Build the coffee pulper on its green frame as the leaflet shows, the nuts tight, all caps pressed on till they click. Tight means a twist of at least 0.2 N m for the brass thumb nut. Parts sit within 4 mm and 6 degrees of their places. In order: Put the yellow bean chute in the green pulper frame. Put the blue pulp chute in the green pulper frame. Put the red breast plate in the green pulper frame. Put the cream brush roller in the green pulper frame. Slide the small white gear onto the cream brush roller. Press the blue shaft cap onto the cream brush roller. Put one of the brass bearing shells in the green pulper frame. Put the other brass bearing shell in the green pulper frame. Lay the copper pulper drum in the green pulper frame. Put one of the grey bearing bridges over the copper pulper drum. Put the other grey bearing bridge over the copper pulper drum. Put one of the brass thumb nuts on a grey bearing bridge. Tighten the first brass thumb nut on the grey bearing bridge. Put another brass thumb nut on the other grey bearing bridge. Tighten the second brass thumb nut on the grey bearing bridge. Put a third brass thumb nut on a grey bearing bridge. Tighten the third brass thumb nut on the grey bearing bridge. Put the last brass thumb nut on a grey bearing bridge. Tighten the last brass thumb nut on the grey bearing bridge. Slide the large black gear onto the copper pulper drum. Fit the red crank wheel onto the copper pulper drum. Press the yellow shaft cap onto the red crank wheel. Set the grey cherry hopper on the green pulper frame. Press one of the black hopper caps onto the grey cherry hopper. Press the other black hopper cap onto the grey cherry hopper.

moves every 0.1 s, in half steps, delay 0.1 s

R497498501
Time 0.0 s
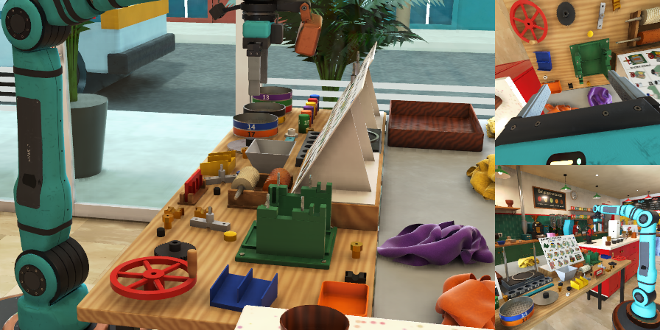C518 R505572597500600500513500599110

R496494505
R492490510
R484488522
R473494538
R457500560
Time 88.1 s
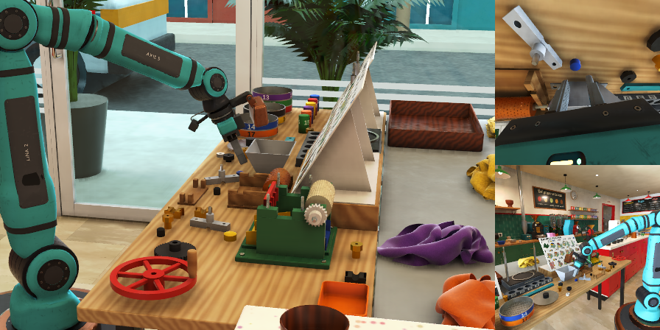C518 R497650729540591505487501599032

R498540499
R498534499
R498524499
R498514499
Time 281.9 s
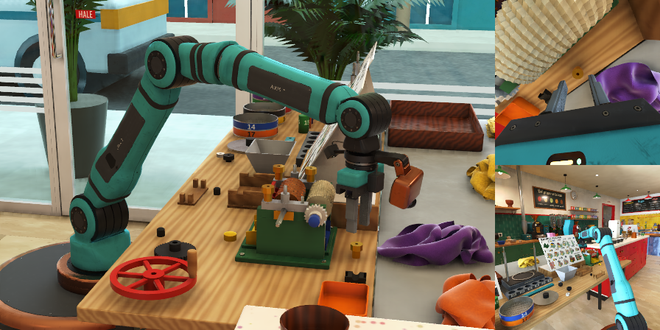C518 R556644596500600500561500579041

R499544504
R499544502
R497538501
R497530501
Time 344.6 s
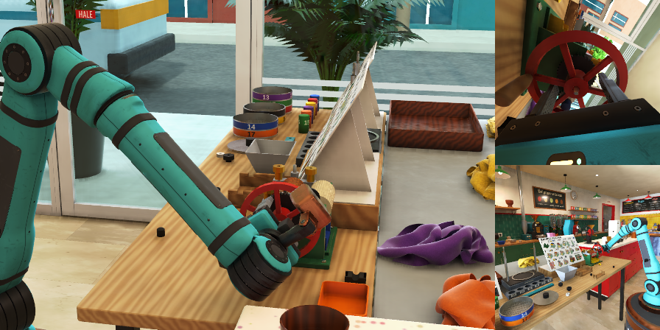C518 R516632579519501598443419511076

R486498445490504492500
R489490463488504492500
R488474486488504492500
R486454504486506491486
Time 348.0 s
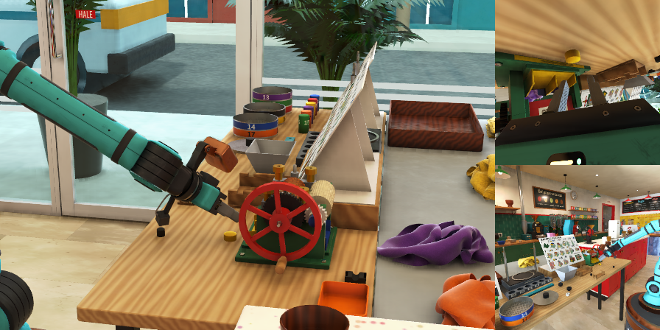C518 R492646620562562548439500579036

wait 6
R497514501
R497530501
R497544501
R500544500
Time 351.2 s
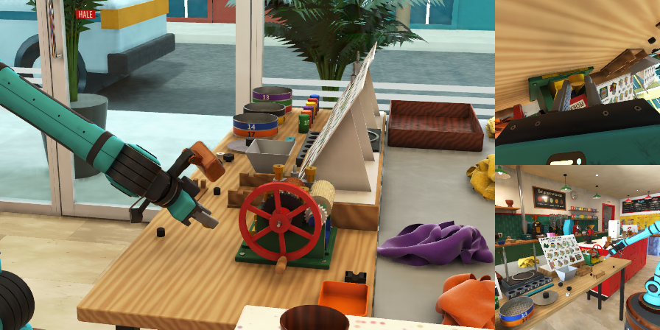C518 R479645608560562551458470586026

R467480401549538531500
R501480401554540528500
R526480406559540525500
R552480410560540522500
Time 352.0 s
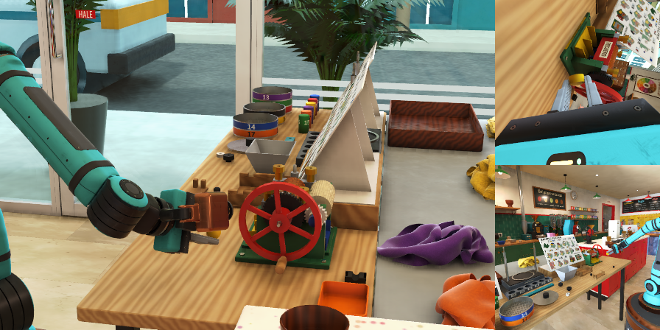C518 R488638574571541558511413547026

R595478428561542499500
R588480442558540496500
R579482458551534493500
R568484484532522493500
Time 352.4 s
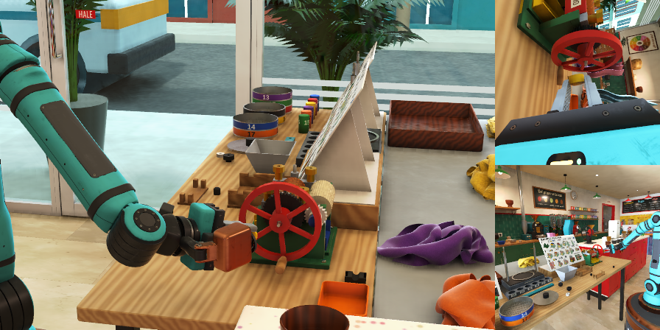C518 R506634560585518549518402504026

R556488510
R540494532503504499500
R523496545
R509496537
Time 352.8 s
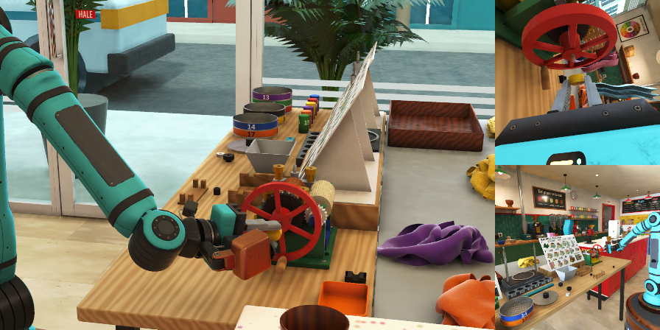C518 R515633563588514546517402497026

hold
R498498506
hold
hold
hold
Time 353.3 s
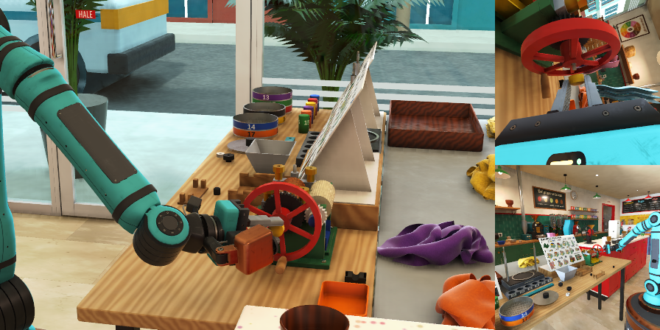C518 R515633566588514546517402497026

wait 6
R499500504
R502500507502498501500
R503500511
R503498516
R502496520
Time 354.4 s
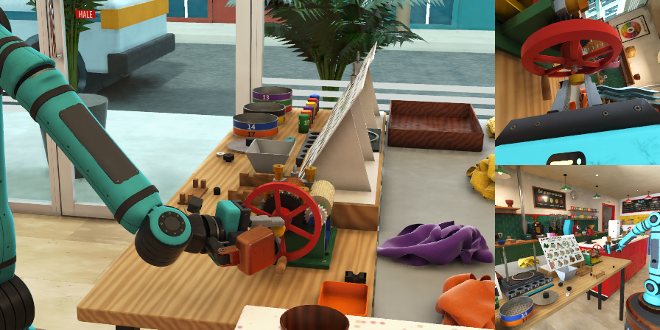C518 R516633567587514547517402496026

R500496521
R499498515
hold
hold
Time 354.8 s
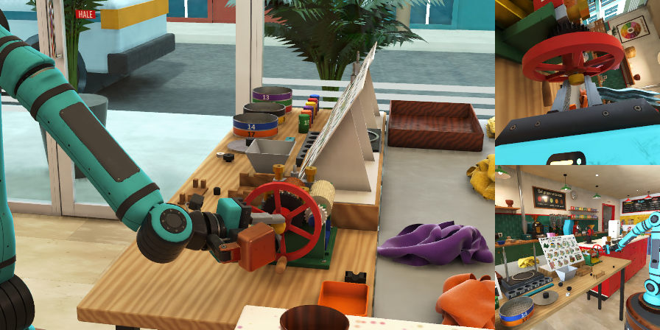C518 R516633570588514546517402496026

hold
R500498506
R503498511
R503498516
R503498516
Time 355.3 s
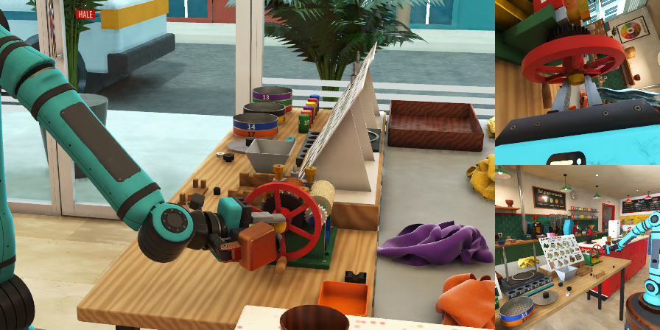C518 R517633571588513547517402496026

R503498516
hold
hold
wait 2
R502498507
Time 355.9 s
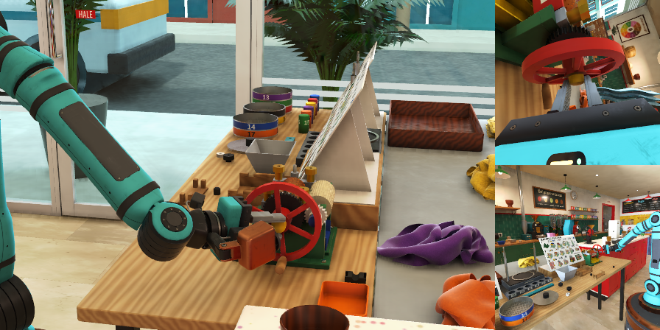C518 R516633571588514546517402496026

R499498502
R497498497
R496498492
hold
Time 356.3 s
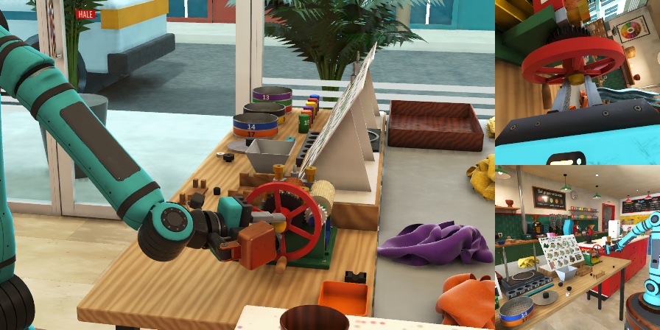C518 R516633571588514546517402496026

R496498494
hold
hold
hold
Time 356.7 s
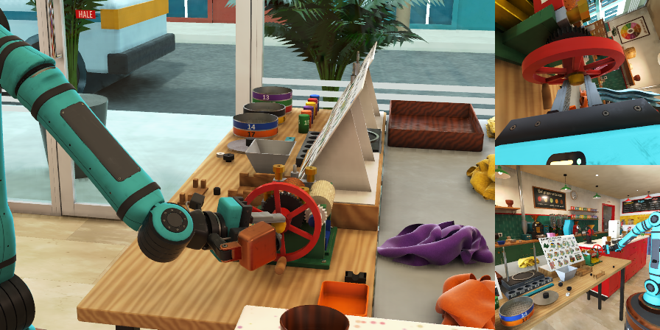C518 R516633571587513547517402496026

hold
R498498499500502500511
R499498502
hold
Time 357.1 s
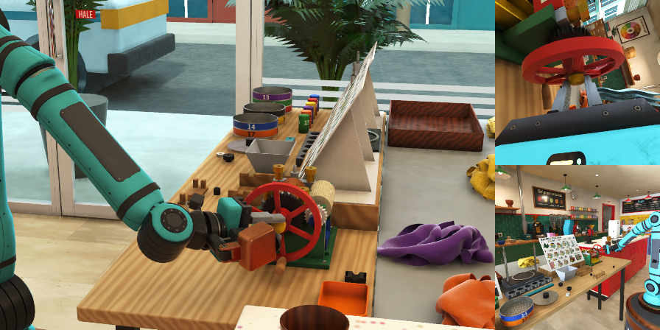C518 R516633571588513546517402496036

hold
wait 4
R480494491
R459486483500498500500
R446470486496490505500
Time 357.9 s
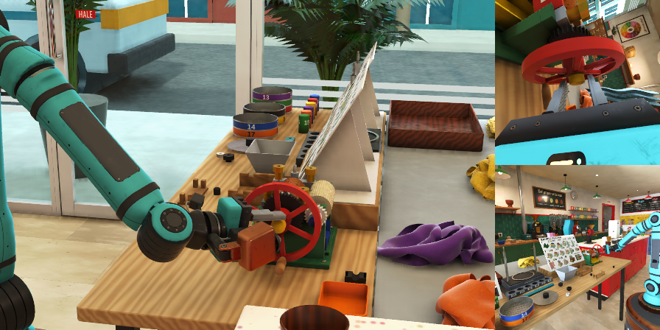C518 R516633570588514546517402496037

R444452499492480512500
R441430512487468519500
R432414520484460524500
R425412537481452527500
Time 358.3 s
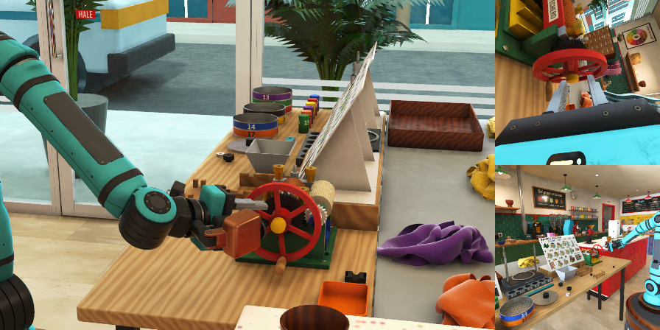C518 R506626569581521554523403502037

R419424554476450528497
R419450581472446527500
R419474600469442526500
R426496613469444524500
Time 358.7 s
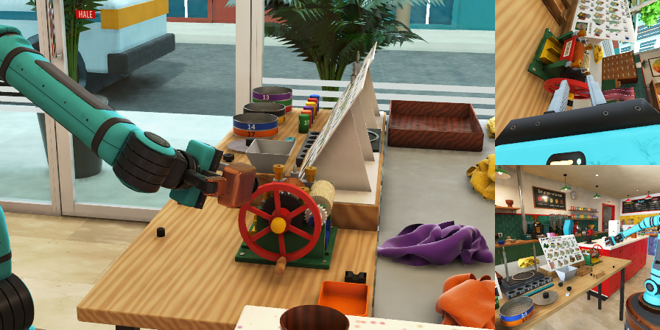C518 R492612578557541571536410524034

R436508618471450518500
R447516624474456515500
R459518627475460511500
R467520626474462508500
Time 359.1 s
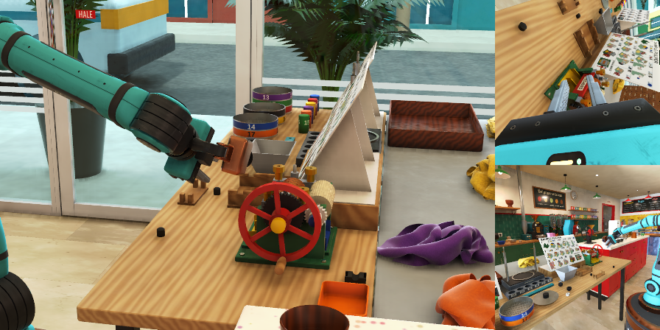C518 R480613599528561575534421551034

R475520622473460506500
R479520617469452505500
R482520614465446505500
R486520613463444503500
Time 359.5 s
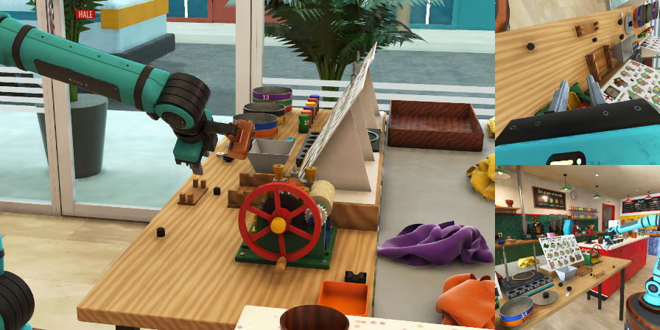C518 R475617621506574567522434572034

R490520615463446498500
R493520618464446495500
R495520620465448493500
R498520621468448489500
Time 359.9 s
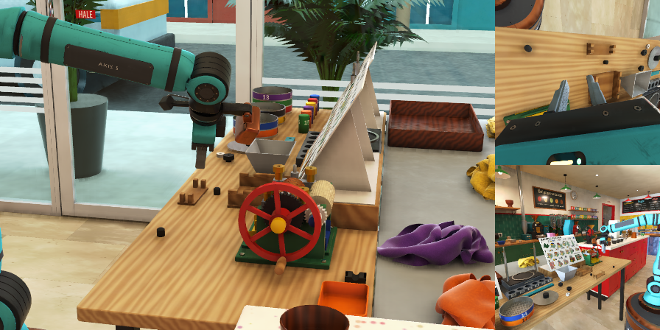C518 R474621641487588545495454589034

R502518623468450488500
R507518622471450484500
R509520623472450483500
R511518621473448479500
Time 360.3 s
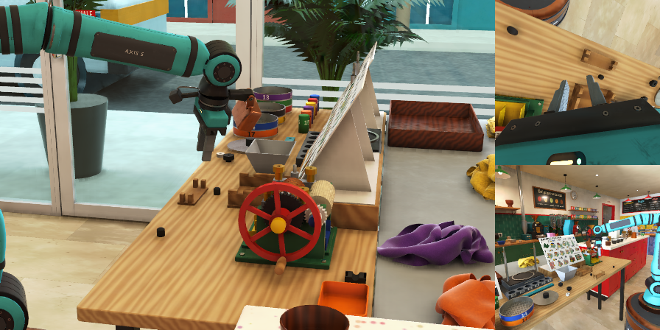C518 R474625662483596520464475590034

R515518621472446476500
R522516621473444472500
R526516620474442469500
R531514619479446468500
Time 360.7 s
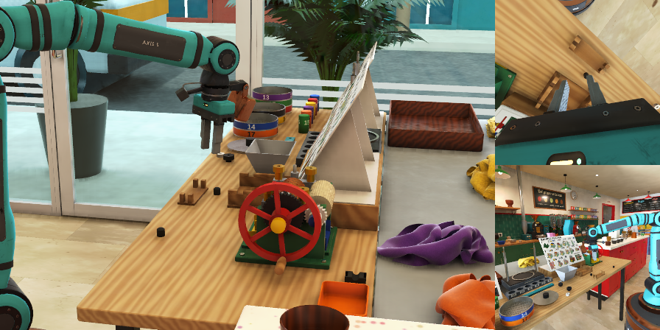C518 R478628684494600498433498575034

R534514621484452472500
R541514620488458473500
R545514620492460474500
R553514616492460472500
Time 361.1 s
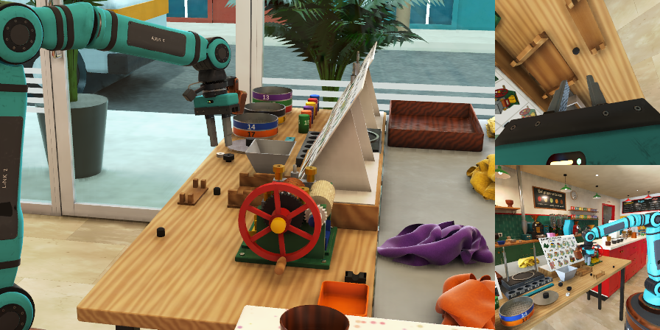C518 R484631706515598487415520549034

R560512612495458471500
R558510599496460473500
R549508577499466477500
R533502547501478485500
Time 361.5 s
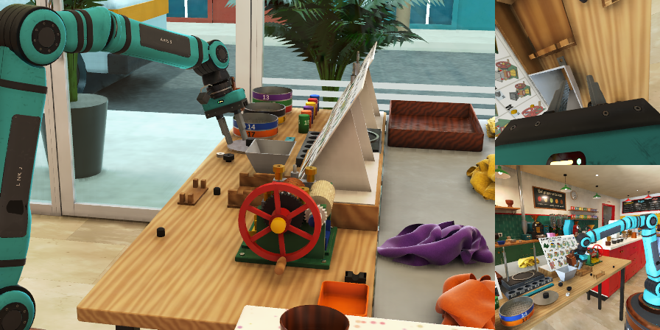C518 R494634727535593488410536525034

R515500519501490492500
hold
R498498499
hold
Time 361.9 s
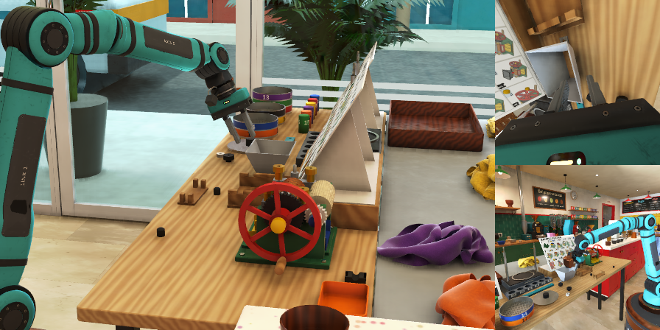C518 R499635733542590491411543516034

hold
hold
hold
R497496495
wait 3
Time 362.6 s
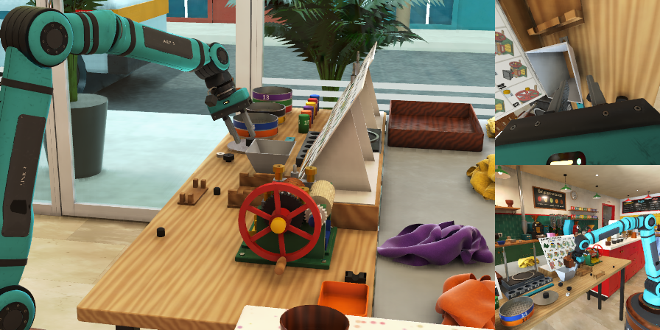C518 R499635733542590491411543516034

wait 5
R501500498
R509512499
R520528498503500499500
R524540497
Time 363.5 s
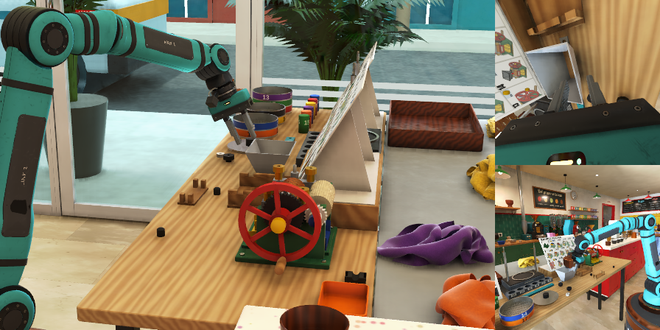C518 R500636733542590492411543516034

R525544495
R518536495
R514528496
hold
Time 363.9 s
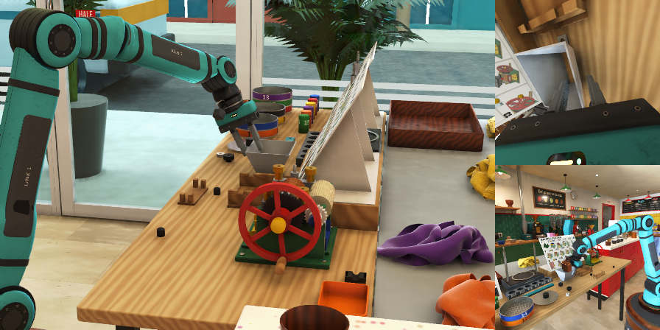C518 R504644733542590492411543517034

R501506498
hold
R499498497500500500466
hold
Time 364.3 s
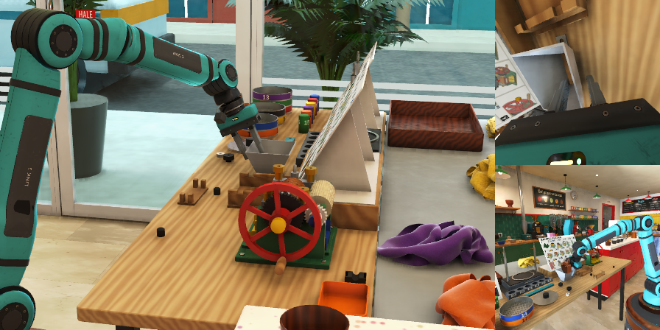C518 R505646733542590492411543517034

hold
R498496499
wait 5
R498494499
hold
hold
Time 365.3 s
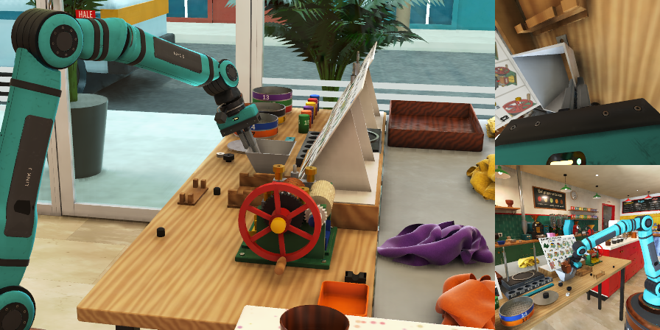C518 R505646733542591492411542517002

R498474499
R498450499
R498430499
R497422495
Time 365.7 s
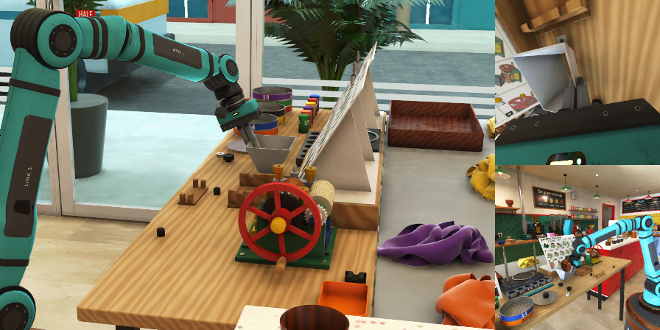C518 R505641733542591492411542517002

R499416479
R500408460
R501400439
R503396427501500498500
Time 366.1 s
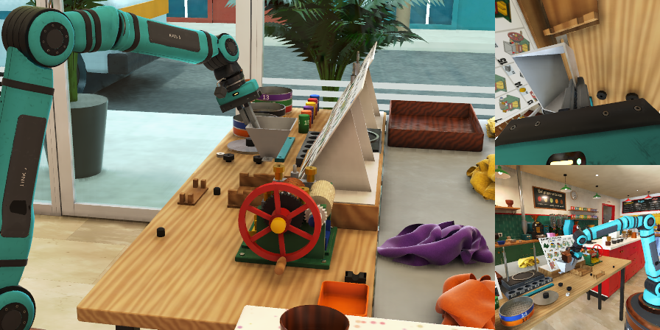C518 R505624727542591493411542517002

R503396415
R502400408
R505408401
R505418394
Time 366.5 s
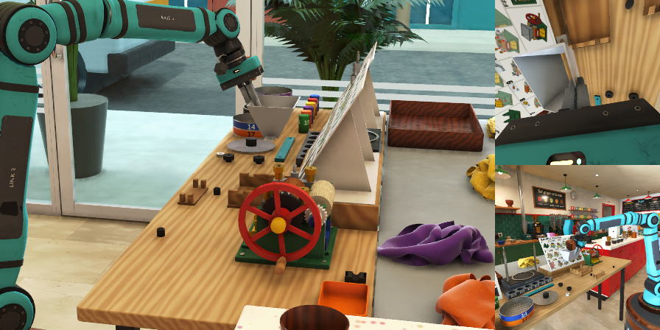C518 R506608713542591493411542517002

R504434384
R504446377
R504460371
R505472369
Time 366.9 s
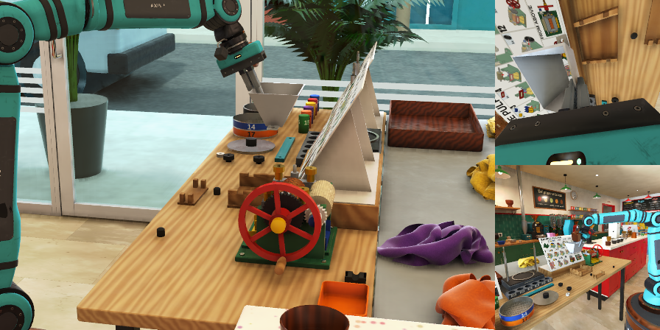C518 R507597692542591493411542517002

R505484367
R505490367
R505496367
R505502367
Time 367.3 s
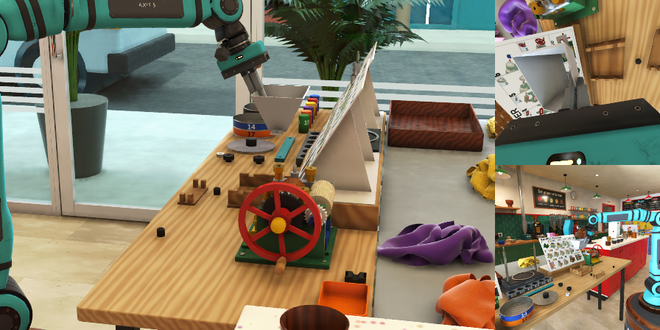C518 R508595668542591493411542517002

R505506367
R505510367
R505512367
R505518367
